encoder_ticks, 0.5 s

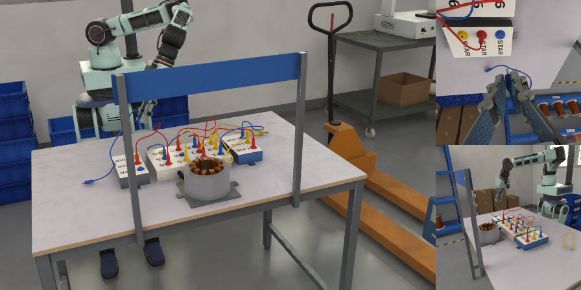R joints -60 74 -81 86 49 65 56, 600 37 1035, 13 -47 -87, 96 29 -2, 11. Torso joints 451. Base. Camera 1983 -203 1546, -86 31 -41, 35 94 -3
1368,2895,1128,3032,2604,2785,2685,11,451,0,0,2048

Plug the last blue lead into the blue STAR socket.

1411,3019,1133,2894,2606,2886,2932,0,451,0,0,2048
